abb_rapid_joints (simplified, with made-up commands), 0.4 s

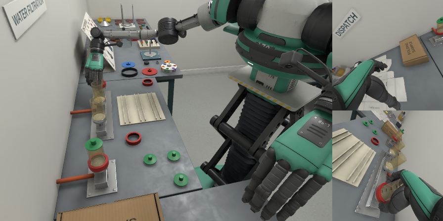R joints 35 53 -3 43 83 -87 -97, 463 -557 90, 9 -2 -100, 50 87 3, 56, tips 15 11 124, 21 82 125, 4 82 125, -12 82 122, -27 82 109. L joints 102 82 -93 130 66 -69 52, 440 270 287, 1 0 -100, -100 0 -1, 96, tips 15 12 123, 21 -106 124, 4 -106 125, -13 -107 122, -28 -104 102. Torso joints 326. Camera 714 330 585, -48 -64 -60, -82 57 3
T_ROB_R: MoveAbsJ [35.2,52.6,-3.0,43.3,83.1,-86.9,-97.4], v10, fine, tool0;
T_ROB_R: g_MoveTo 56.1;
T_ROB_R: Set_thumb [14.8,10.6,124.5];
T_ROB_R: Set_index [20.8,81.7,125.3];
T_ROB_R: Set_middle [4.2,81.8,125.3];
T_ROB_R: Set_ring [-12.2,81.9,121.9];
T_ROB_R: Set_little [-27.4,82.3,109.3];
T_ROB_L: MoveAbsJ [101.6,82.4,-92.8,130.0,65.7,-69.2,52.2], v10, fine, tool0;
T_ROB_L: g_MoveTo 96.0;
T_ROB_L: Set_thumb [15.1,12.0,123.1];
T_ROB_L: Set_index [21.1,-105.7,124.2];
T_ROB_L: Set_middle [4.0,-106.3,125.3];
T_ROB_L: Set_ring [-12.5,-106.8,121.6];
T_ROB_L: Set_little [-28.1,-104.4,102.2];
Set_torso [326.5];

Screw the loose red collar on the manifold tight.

T_ROB_R: MoveAbsJ [12.4,54.2,9.0,66.6,81.4,-68.9,-65.2], v300, fine, tool0;
T_ROB_R: g_MoveTo 39.3;
T_ROB_R: Set_thumb [15.6,23.4,123.0];
T_ROB_R: Set_index [20.9,75.1,124.4];
T_ROB_R: Set_middle [4.2,78.4,124.3];
T_ROB_R: Set_ring [-12.2,76.9,121.9];
T_ROB_R: Set_little [-27.3,78.8,109.3];
T_ROB_L: MoveAbsJ [101.6,82.5,-92.8,130.1,65.7,-69.2,52.2], v10, fine, tool0;
